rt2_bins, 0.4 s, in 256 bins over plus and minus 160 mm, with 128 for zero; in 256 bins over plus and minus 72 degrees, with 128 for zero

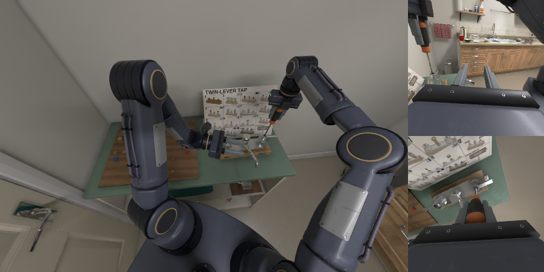R 609 -55 1124, 1 0 -100, 23 -97 0, 29. L 391 37 1099, 23 -97 -5, -97 -23 0, 36. Base. Head 25 52. Camera 42 33 1583, 56 27 -79, 43 -90 0

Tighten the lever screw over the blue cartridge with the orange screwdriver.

0 129 127 127 128 128 206 254 128 128 128 128 128 128 172 128 128 128 128 128
